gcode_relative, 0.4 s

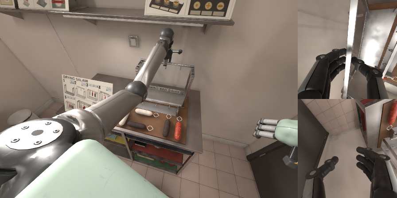R 526 -234 1197, 49 -1 -87, 1 100 -1, 45, tips 0 -32 145, 23 31 146, 0 31 147, -23 31 146. L 834 347 1183, 45 13 -88, -84 -26 -47, 10, tips 0 18 145, 23 -10 146, 0 -10 146, -23 -10 147. Base. Camera 125 43 1588, 58 37 -72, 54 -84 0

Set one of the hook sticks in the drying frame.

T1 G91 G1 X0.0 Y0.0 Z0.0 A0.0 B0.0 C0.0 S45.8
T2 G91 G1 X0.3 Y-0.7 Z-6.1 A-0.6 B1.8 C0.0 S0.0
